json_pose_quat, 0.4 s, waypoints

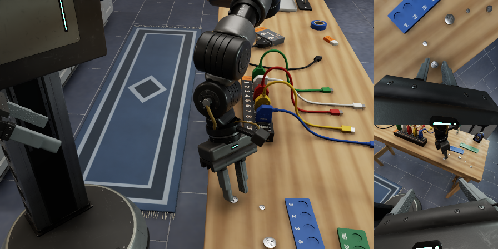R 421 -105 218, 30 72 -63, 95 -18 24, 110. L 608 182 32, 37 -4 -93, -10 -100 0, 30. Camera 953 -240 610, -61 51 -61, 64 77 0
{"right": {"position": [0.421, -0.105, 0.218], "rotation": [0.180, -0.660, -0.615, -0.391], "gripper": 0.110}, "left": {"position": [0.608, 0.182, 0.032], "rotation": [0.009, 0.981, -0.048, 0.187], "gripper": 0.030}}

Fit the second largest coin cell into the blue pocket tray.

{"left": {"position": [0.607, 0.181, 0.014]}}
